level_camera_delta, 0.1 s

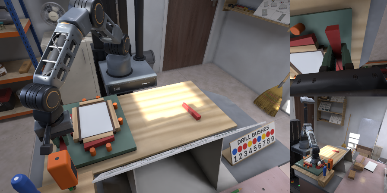R -274 476 344, 0 100 -1, -91 0 -41, 16. Base. Camera 1420, 1 63 78, 100 -1 0

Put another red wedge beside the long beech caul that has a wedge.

R508510502500501499494 B500500500
